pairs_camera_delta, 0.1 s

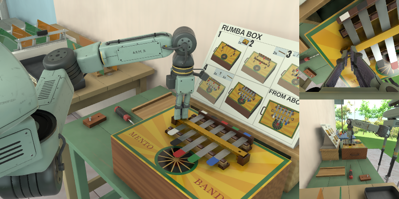R 100 44 988, 0 87 50, 22 49 -85, 7. Base. Camera 737, 0 -87 -50

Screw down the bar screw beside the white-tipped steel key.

position x=+0 y=+0 z=+0 rotation rx=+0.0 ry=-3.6 rz=-2.1 grip=-7 | base forward=+0 left=+0 turn_left=+0.0
